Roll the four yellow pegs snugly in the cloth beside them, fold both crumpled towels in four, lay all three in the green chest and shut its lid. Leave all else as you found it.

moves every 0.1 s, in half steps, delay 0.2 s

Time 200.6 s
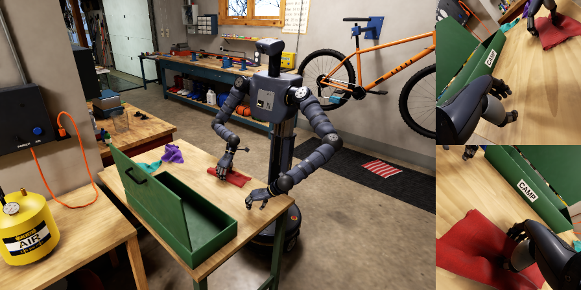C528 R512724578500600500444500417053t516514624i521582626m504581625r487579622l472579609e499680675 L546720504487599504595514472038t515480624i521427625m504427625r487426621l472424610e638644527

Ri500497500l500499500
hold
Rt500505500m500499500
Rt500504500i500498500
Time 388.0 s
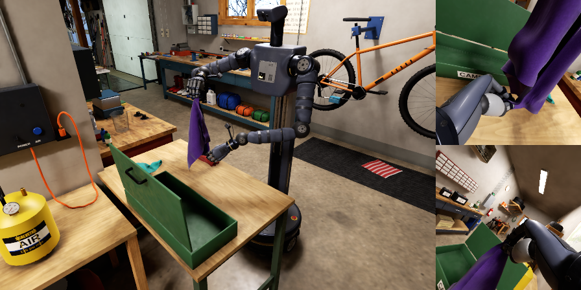C528 R475597571487574434485433427000t517547621i519560626m504555625r487551622l473554609e467597696 L486681571438557554560490579000t515459625i521449626m503452625r487453622l472451610e610641563

R513516494502510500500 L529476471489506495500
R515520494504512500500 L536474464487506493500
R518524496504514500500 L540472461483508492500e530466446
R518524496504514500500 L540470461483508492500
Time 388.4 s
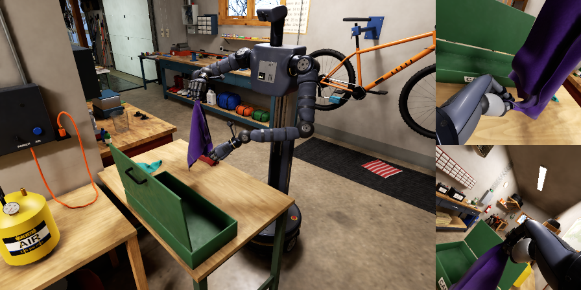C528 R477600570483576437480434427000t517547621i519560626m504555625r487551622l473554609e468601693 L491677565442563552562493578000t515459625i521449626m503452625r487453622l472451610e615638556

R518526496504512498500 L540470461485508492500
R516526496504510498500 L540472461483508492500
R518528496504508498500e506516485 L540472461483506492500
R520528496504506496500 L540470463481506494500
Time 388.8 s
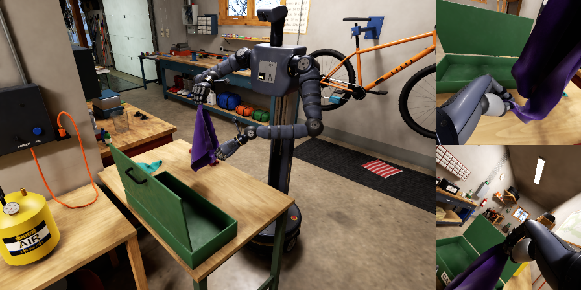C528 R481606569478578441472437427000t517547621i519560626m504555625r487551622l473554609e471607688 L501670555450574545567500574000t515459625i521449626m503452625r487453622l472451610e622630545

R518528498504506496500 L540470461482506498500
R518530498504506496500 L540470461482506498500i498521490
R520530498504506496500 L540470463482506498500
R518530498504506496500 L540470463482506498500
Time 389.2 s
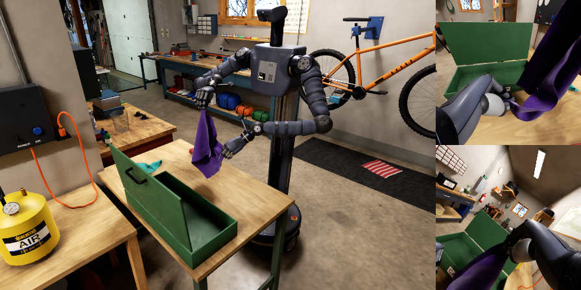C528 R485613568478580444467440427000t517547621i519560626m504555625r487551622l473554609e473611686 L510664547453581536570509571000t515459625i522448626m503452625r487453622l472451610e629623539

R516530498506508495500 L540470461482504498500e536460478
R516532498506508495500 L540470461482504498500e536458478
R516532498504506496500 L540472461480506498500e536460482
R514532498504506496500 L540474461480506498500e537460486
